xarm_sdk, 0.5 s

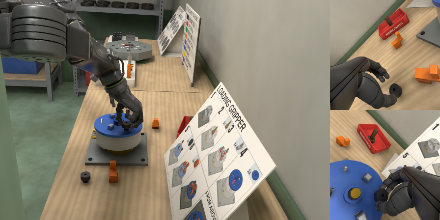R 519 -42 982, -19 0 -98, 98 1 -19, 22, tips 12 23 104, 19 58 105, 5 56 104, -8 34 49, -18 34 44. L 487 241 912, 0 0 -100, -100 0 0, 34, tips 12 -16 104, 19 -62 105, 5 -63 105, -8 -34 55, -18 -33 50. Base. Camera 538 -916 1447, 10 90 -43, 99 -7 7
right.set_servo_cartesian([519.0, -42.4, 981.6, -169.3, -0.2, 90.4])
right.set_gripper_position(228)
right.move_thumb(11.9, 22.8, 104.3)
right.move_index(19.4, 57.8, 104.9)
right.move_middle(4.8, 56.1, 104.2)
right.move_ring(-8.4, 33.8, 49.1)
right.move_little(-17.9, 33.5, 44.4)
left.set_servo_cartesian([486.9, 240.9, 912.1, 180.0, -0.1, -90.1])
left.set_gripper_position(358)
left.move_thumb(12.4, -16.0, 104.4)
left.move_index(19.4, -62.2, 105.3)
left.move_middle(5.2, -62.9, 105.1)
left.move_ring(-8.4, -33.5, 55.2)
left.move_little(-17.9, -33.0, 49.9)
base.move(0.0, 0.0, 0.0)

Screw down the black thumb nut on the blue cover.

right.set_servo_cartesian([520.3, -39.4, 981.9, -169.9, 0.0, 112.1])
right.set_gripper_position(270)
right.move_thumb(11.6, 21.3, 104.3)
right.move_index(19.5, 60.3, 105.0)
right.move_middle(4.7, 58.8, 104.5)
right.move_ring(-8.4, 33.8, 50.0)
right.move_little(-17.9, 33.5, 45.3)
left.set_servo_cartesian([487.0, 241.6, 911.7, 180.0, -0.2, -90.1])
left.set_gripper_position(359)
left.move_thumb(12.6, -15.7, 104.4)
left.move_index(19.4, -61.9, 105.3)
left.move_middle(5.2, -63.0, 105.0)
left.move_ring(-8.4, -33.6, 54.7)
left.move_little(-17.3, -33.3, 49.2)
base.move(0.1, 0.0, 0.0)
